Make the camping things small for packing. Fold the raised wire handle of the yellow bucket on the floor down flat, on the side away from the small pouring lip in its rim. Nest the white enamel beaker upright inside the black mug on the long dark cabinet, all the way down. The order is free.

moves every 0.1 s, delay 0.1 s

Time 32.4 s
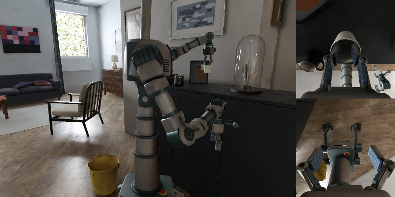C512 R591619479500600500488500401096e534580426 L621519629500600499567500425029e549498639

B500500501
B499499502
B498498503
B497497504
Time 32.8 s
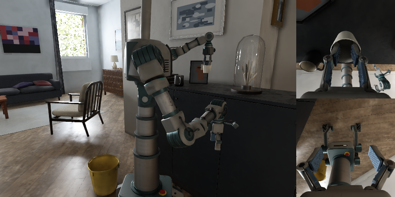C512 R591619480500600500489500401096e534580426 L620519629500600499567500426029e548498639

B496497505
B495496506
B494495508
B493494509
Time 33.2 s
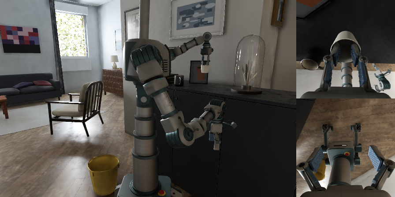C512 R589619480500600500491500400096e533580425 L616519630500600499568500427029e544498639

B493494509
B493494510
B492493510
B492493510
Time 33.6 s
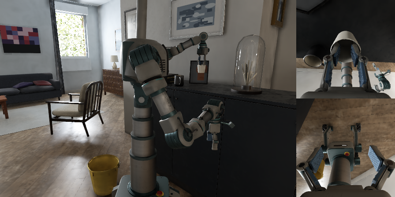C512 R586619480500600500494500400096e532580423 L608519631500600499570500429029e535498637

B492493511
B492494511
B492494510
B492494510
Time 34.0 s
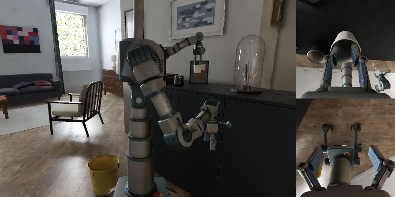C512 R584619480500600500497500400096e531580422 L601519632500600500572500431029e529498636

B493494509
B494494508
B495495507
B495496506
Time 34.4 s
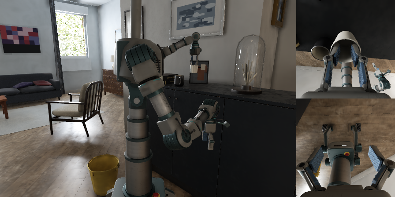C512 R581619480500600500499500400096e530580421 L594519632500600499574499433029e523498635

B496497505
B497498504
hold
B498499502
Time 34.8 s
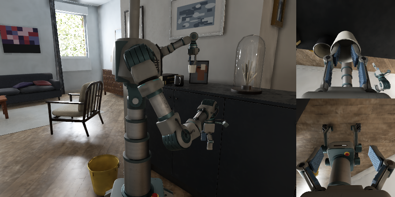C512 R580619480500600500501500400096e530580420 L591519632500600500575500434029e518498634

B492493510
B483484523
B476478533
B476479532
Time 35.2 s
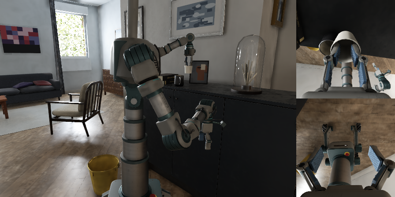C512 R574619481500600500507500400096e527580417 L577520634500600499579500439029e504498630

L498495494501500500500 B484486520
hold
L506504504
hold
